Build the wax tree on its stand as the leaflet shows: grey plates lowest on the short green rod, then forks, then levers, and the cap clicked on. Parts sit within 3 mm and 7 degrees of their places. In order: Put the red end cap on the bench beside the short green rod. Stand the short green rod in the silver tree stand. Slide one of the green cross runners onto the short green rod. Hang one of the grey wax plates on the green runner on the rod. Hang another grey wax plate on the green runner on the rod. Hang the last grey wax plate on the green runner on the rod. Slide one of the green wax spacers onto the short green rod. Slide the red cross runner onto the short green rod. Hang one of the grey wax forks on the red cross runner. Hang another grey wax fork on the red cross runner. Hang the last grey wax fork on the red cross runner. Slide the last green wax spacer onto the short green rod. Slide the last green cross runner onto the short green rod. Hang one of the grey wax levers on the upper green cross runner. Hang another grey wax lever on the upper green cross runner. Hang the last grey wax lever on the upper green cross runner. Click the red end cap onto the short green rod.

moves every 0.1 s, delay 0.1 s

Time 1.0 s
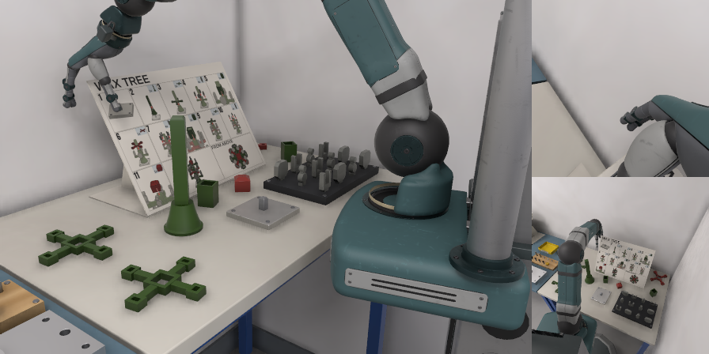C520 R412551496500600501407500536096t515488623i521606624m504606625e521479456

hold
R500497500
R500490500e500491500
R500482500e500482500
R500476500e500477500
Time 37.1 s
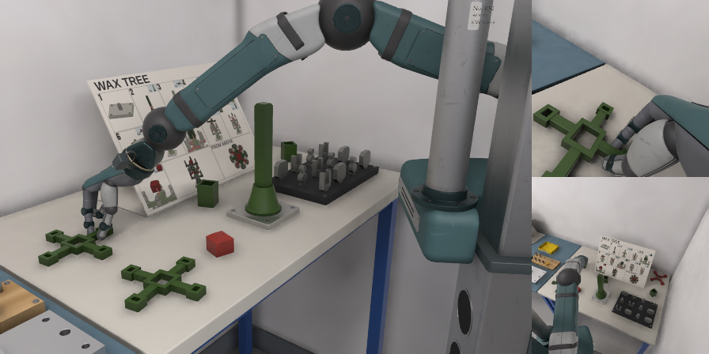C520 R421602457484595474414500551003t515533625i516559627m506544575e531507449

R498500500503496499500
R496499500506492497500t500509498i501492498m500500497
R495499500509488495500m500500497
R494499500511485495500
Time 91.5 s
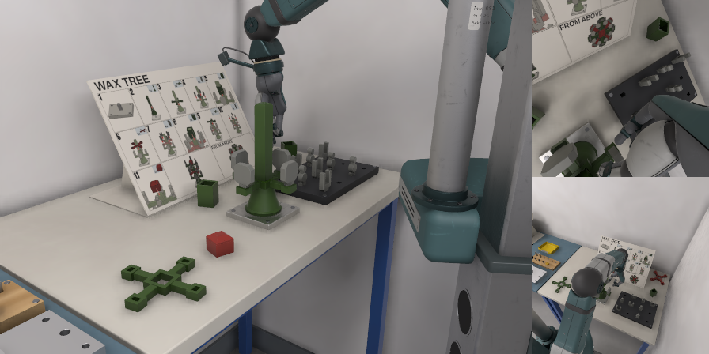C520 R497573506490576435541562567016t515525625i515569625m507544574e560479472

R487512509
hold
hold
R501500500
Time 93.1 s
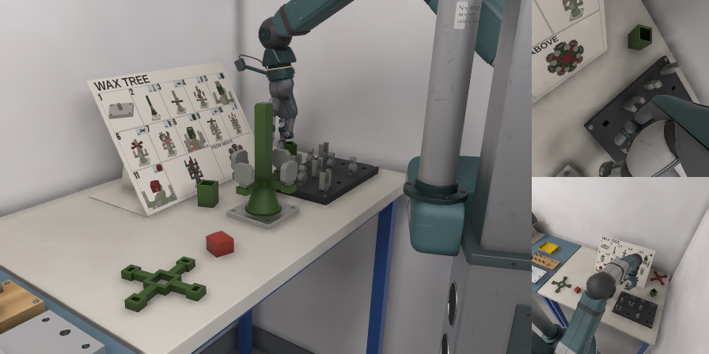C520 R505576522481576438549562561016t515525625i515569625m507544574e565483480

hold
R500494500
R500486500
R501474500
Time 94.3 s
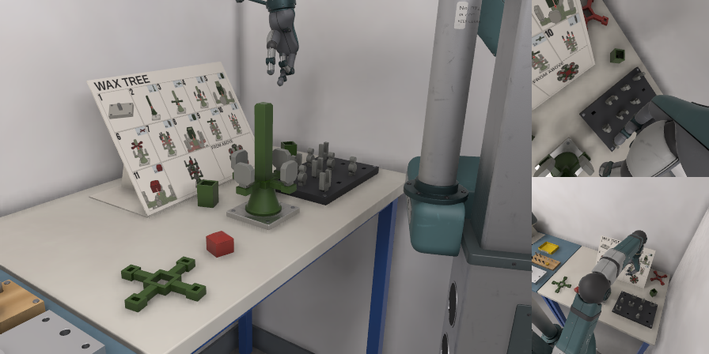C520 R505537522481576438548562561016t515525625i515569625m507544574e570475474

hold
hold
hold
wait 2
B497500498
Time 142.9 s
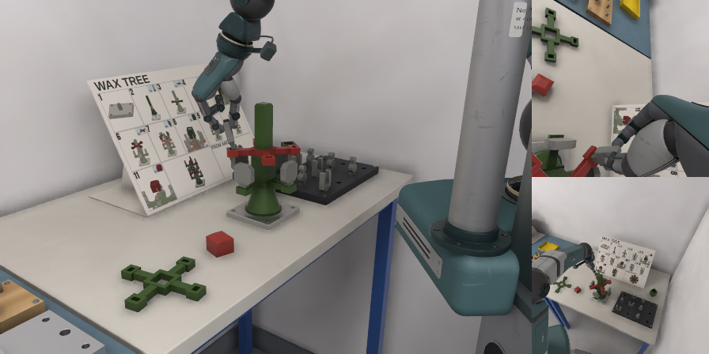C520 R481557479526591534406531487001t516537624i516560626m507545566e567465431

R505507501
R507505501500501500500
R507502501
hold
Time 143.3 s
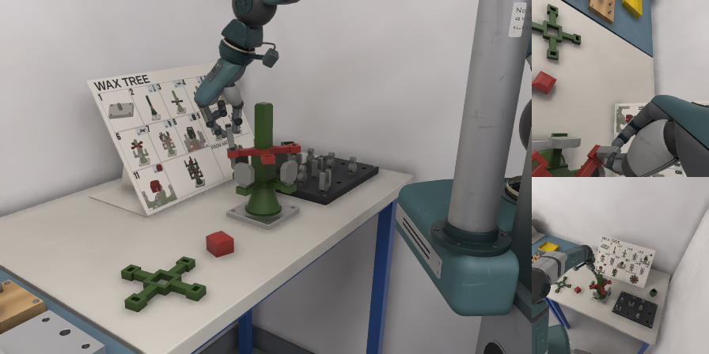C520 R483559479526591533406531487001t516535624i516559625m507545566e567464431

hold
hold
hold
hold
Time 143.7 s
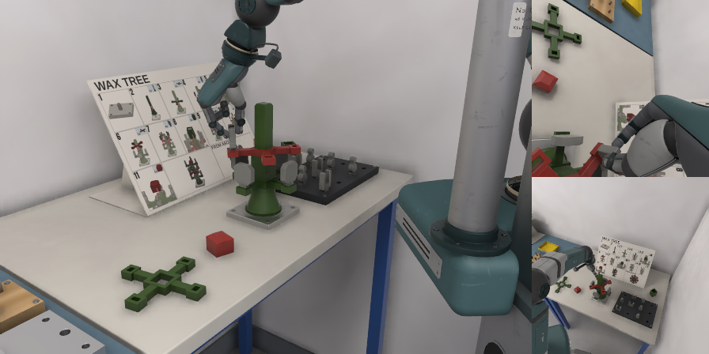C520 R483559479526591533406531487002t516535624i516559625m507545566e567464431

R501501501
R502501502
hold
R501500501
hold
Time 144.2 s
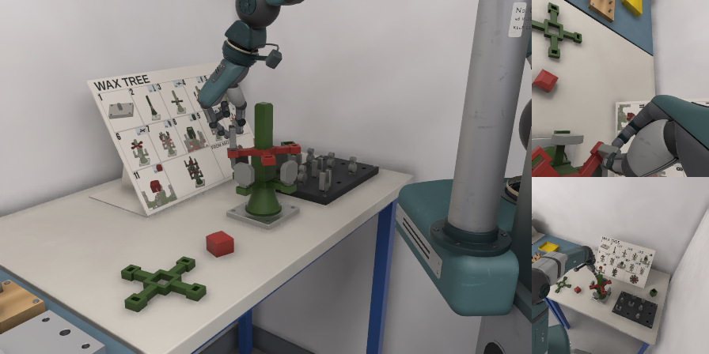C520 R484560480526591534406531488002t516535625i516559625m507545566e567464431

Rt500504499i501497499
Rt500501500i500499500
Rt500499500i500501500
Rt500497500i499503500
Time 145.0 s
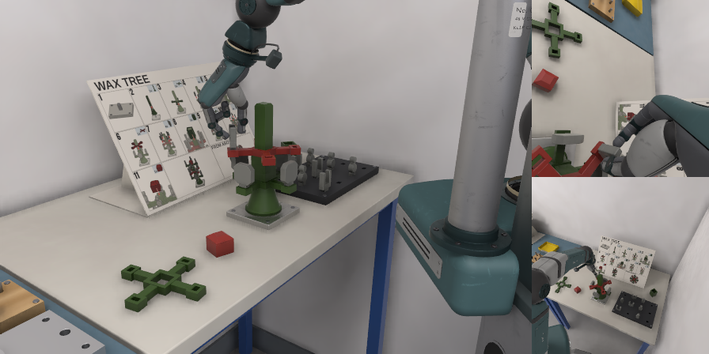C520 R484560480526591534406532488009t516530625i515564625m507545566e567464431

R500499500m500501504
R500497500m500500502
R500493500m499500502
R500486500m499500502
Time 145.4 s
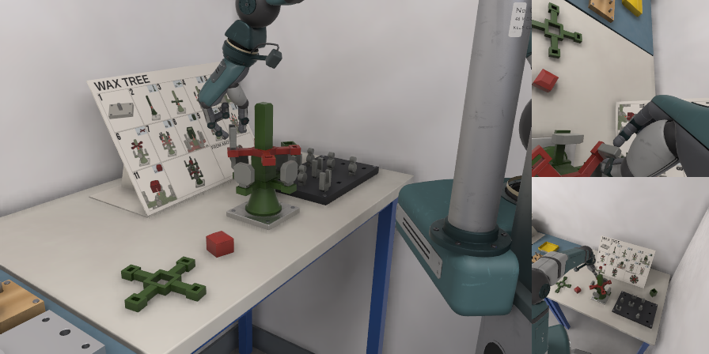C520 R484559480526591534406532488010t516529625i515564625m507545570e568464431

R501479500500501500500i500501500
R502471502498504500500m500500502
R503467506496509500500
R505474514492520500500
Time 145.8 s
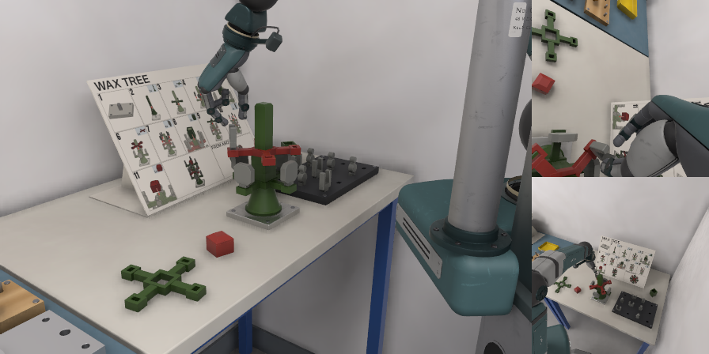C520 R484549480527591531405531491011t516529625i515565625m506545572e571463430

R509484521488530500500m500499501
R512493527486538499500
R515498530485543499500m500499501
R517500530485546499500m500500501
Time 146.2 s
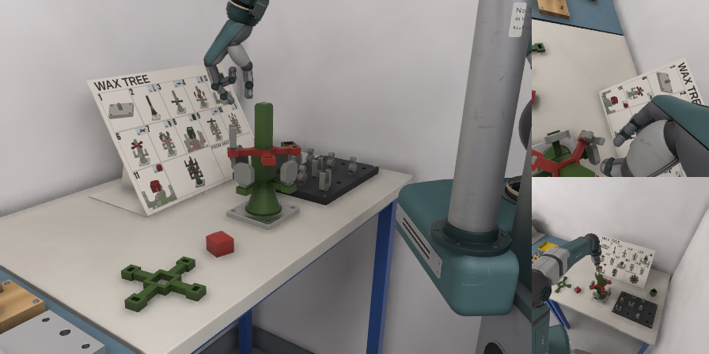C520 R487543486535594506408533522011t516529625i515565625m506544573e569464434

R519500530486547498500m500500501
R520500529487546498500
R521501528488547498500
R522501527490547497500
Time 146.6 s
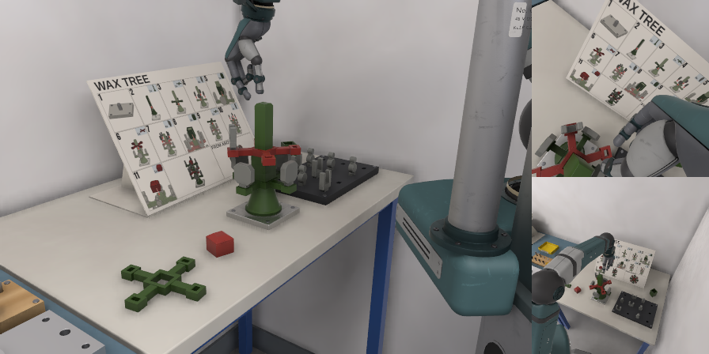C520 R495543498524589461446546570010t516529625i515565625m506544574e567469444

R523501526490546497500
R523501524491546496500
R523501523492546495500
R523500522492546494500
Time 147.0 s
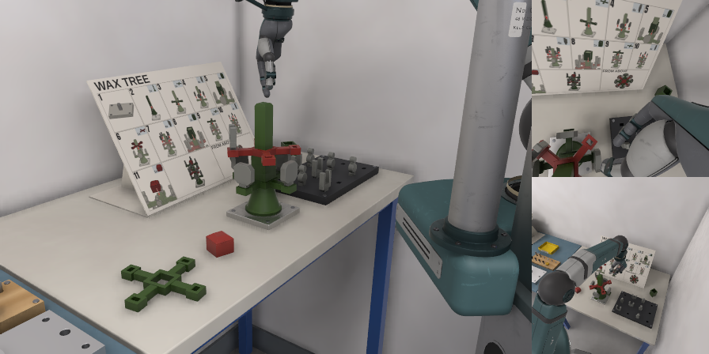C520 R503543508495581442502558581010t516529625i515565625m506544574e569471450

R524500520493545493500
R524500519494544493500
R524500518495544492500
R523500516495544490500
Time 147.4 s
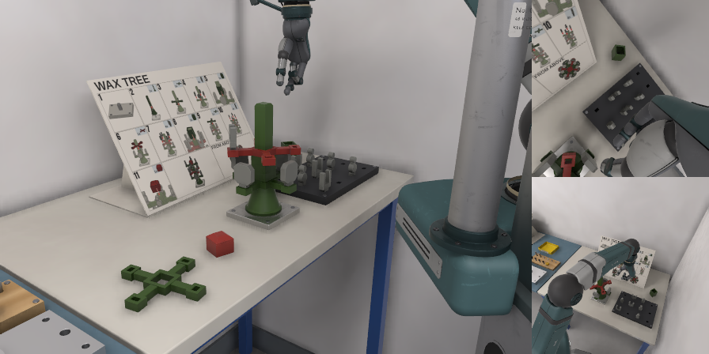C520 R511543516469578446549562561010t516529625i515565625m506544574e570473454

R523503515495544489500
R522511515496543488500
R522521515497542487500
R522535515497541486500
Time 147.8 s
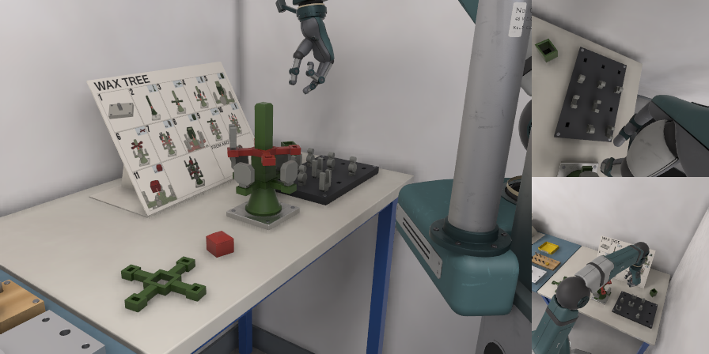C520 R521546524452582470585552507010t516529625i515565625m506544574e571477461

R521546513498540485500
R520553512498537485500
R517554510499533486500
R512553508500524490500
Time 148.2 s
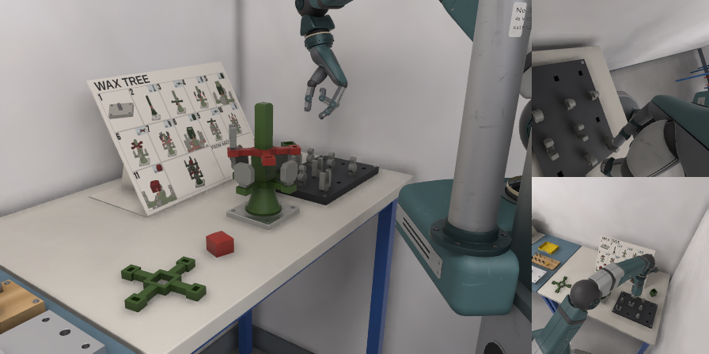C520 R531566531460591492584534457010t516529625i515565625m506544574e569486470

R507550504500515493500
R503541501
R500532500
R500521499
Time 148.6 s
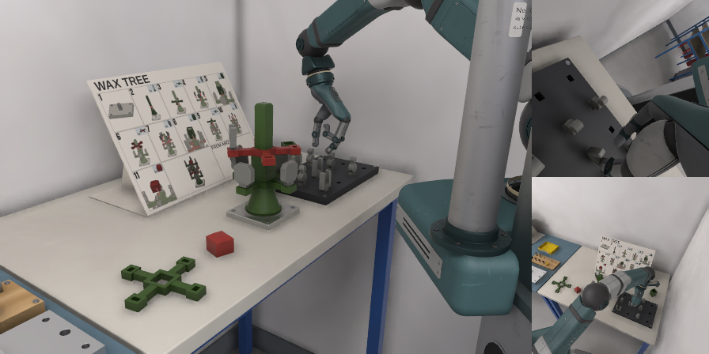C520 R534585533467594499577526442010t516529625i515565625m506544574e567494476

R499514499
R500509500
R500505500
R500502500
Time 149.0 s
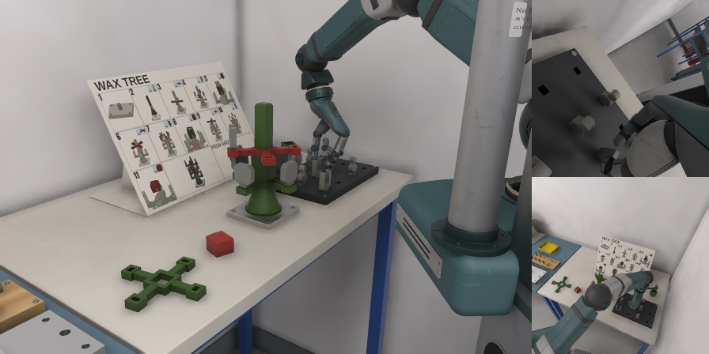C520 R534591533467594499577527442010t516529625i515565625m506544574e566496476

hold
hold
hold
Rt499506500i500495500
hold
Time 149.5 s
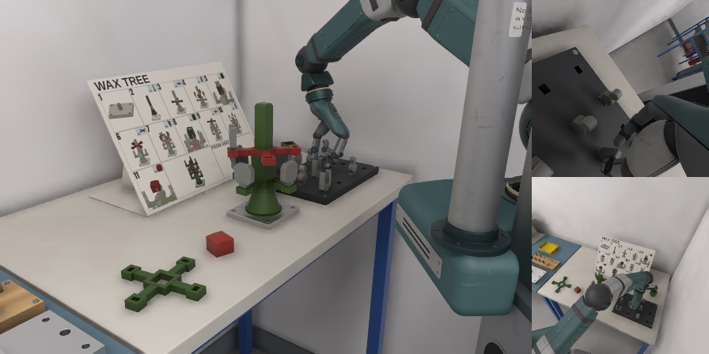C520 R534591533467594499577527442009t516530625i515565625m506544574e566496476

Rt499506500i500495500
Rt500506500i500495500
Rt500506500i500495500
Rt501504499i501497499
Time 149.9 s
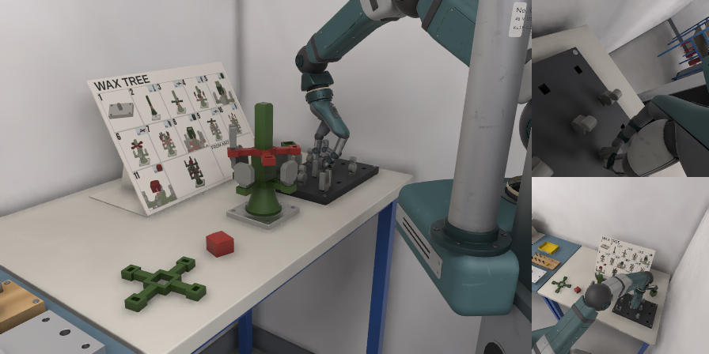C520 R534591533467594499577527442002t515535625i515560626m506544574e566496476

Rt501505498i501495498m500500497
Rt501505497
R500499500t500509498i501491498m500500497
R500496500m500500497
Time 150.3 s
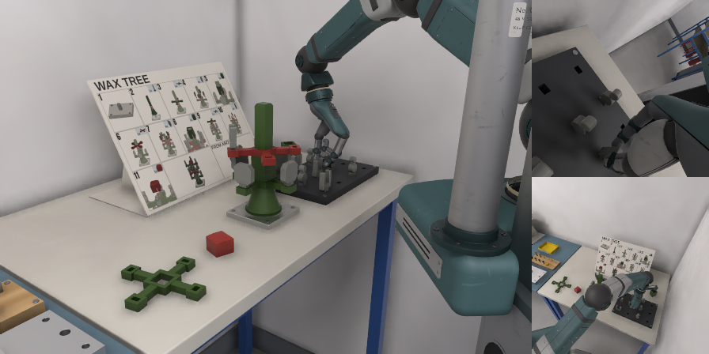C520 R534591533467594499577527442001t515536624i516560626m506544572e566496476

R500490500
R500484500m500500497
R498475496500498501500
R495466489500494502500
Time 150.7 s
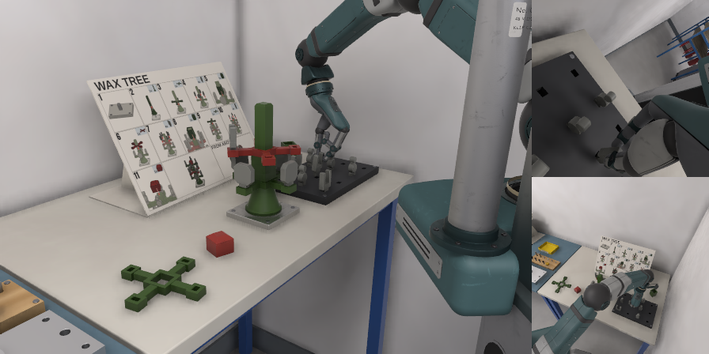C520 R533585532466594499578527443000t514537625i516560626m506544568e567493475

R488455477500487505500m500500498
R482446463500479507500
R478444450500472509500
R478448443500467511500
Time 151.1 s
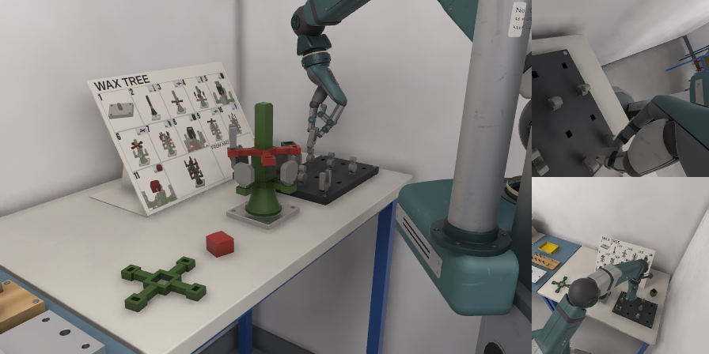C520 R526564518459591489587535466000t514537625i516560626m506544567e569477460

R481460443500466510500
R486474448500468509500
R491487460499475507500
R496496474499483504500
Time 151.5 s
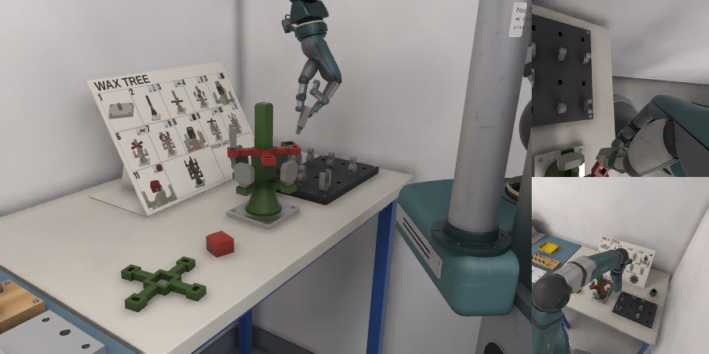C520 R520552497456586473589546502000t514537625i516560626m506544566e574467445

R499502487499491502500
R501506496t502508498
R501507500
R500506501
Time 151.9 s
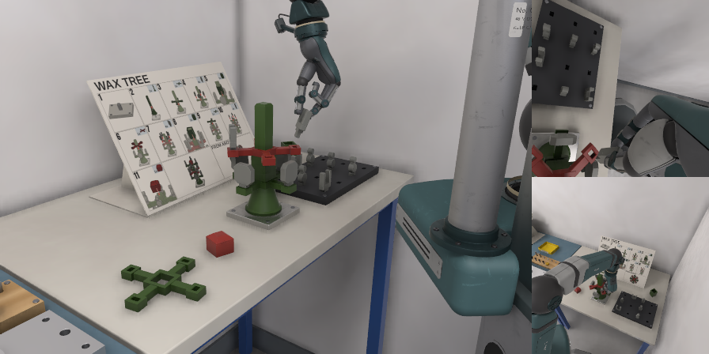C520 R519553492457584467587549512000t515537625i516560626m506544566e575464441

R500504501
hold
hold
hold
R499501499503503501500
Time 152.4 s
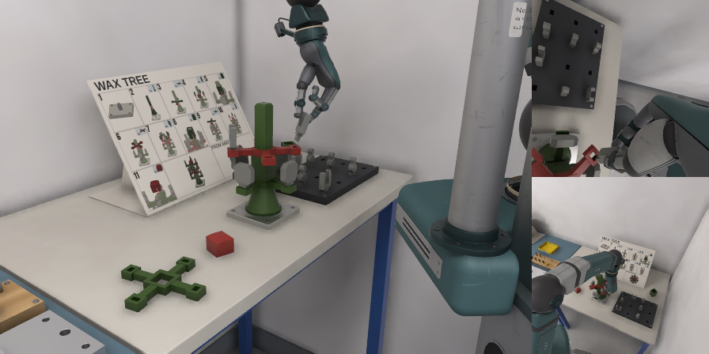C520 R519554492457584467587548512000t515537625i516560626m506544566e575465441

R498502498504507502500
R499503498504506501500
R499504499
R500506500500500500500
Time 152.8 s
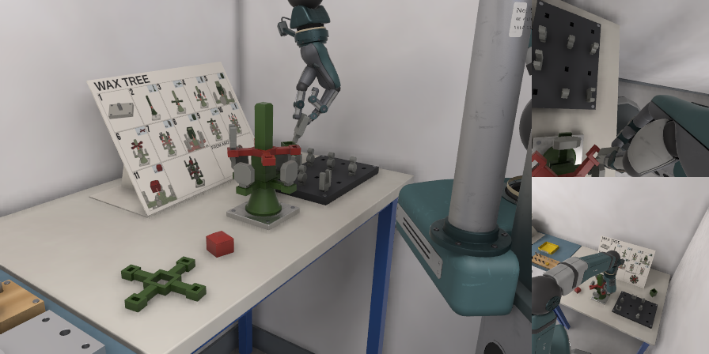C520 R518555492454585474587549508000t515537625i516560626m506544566e576464440

R500507500
R502506501
R503505501500501500500
R500504500500500500500
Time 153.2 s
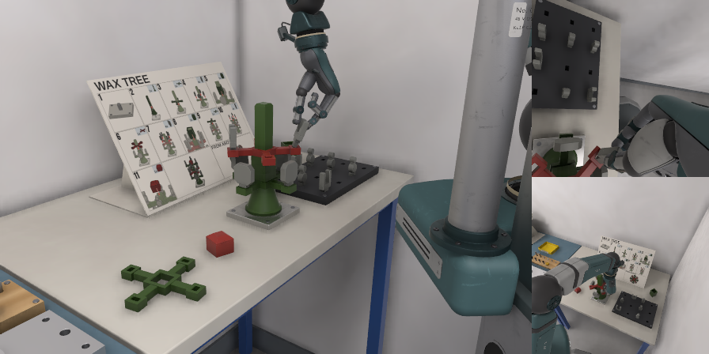C520 R518558492454585474587549508000t515537625i516560626m506544566e575464440

R495504499500499500500
R492503498
R492502499500498500500
R493501499
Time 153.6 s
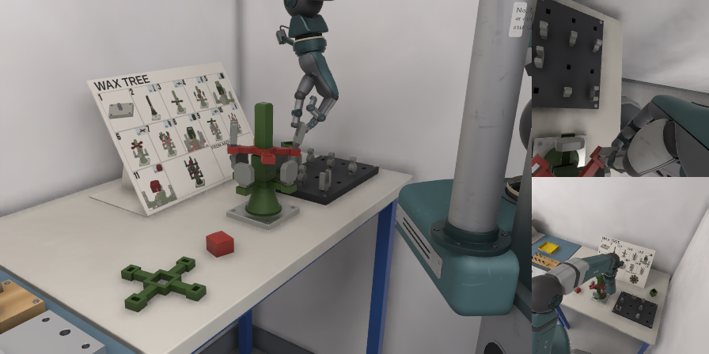C520 R517559491454585473587549509000t515536625i516560626m506544566e574465441

R493502500
R495502500500499500500
hold
hold
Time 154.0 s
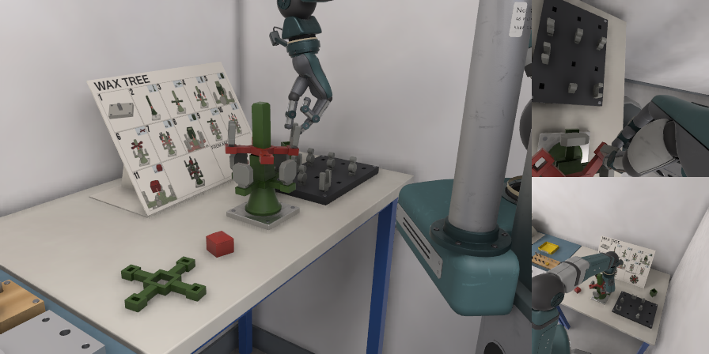C520 R514560491455585472586549511001t515536626i515560626m506544566e572466442

hold
R500500500
hold
hold
hold
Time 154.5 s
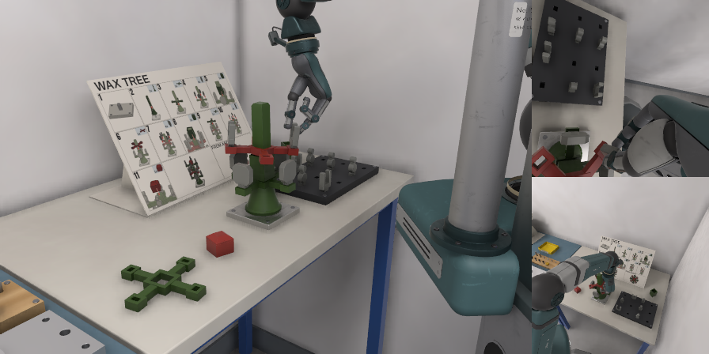C520 R514560491455585472586549511001t515536626i515560626m506544566e572465441

Rt500508497i501492498
Rt500504499i501496499
Rt500499500i500501500
Rt500498500i500503500
Rt500496500i499504500
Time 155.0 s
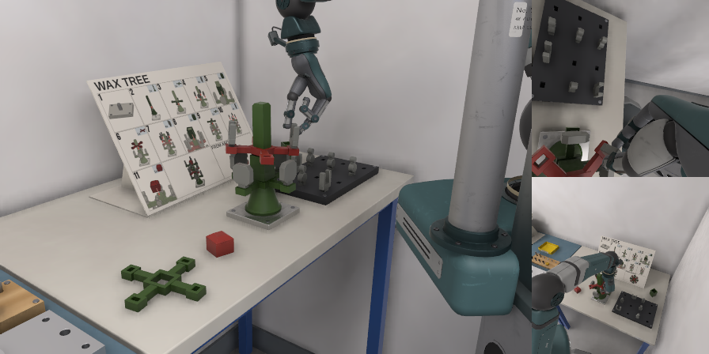C520 R514560491455585472586549511005t515533626i515562626m506544566e572465441

Rt500490499i499509499m500500502
Rt500491498
Rt500496499i500502499m500500502
Rm500500502
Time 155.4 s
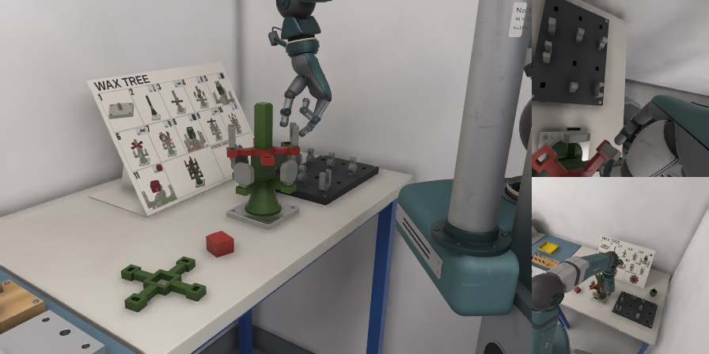C520 R514560491455585472586549511017t515525624i515570625m506544568e572465441

R500498500t500502500i500497500m500500502
R500496501i500498500m500500502
R500492501m500500502
R501488500m500500502
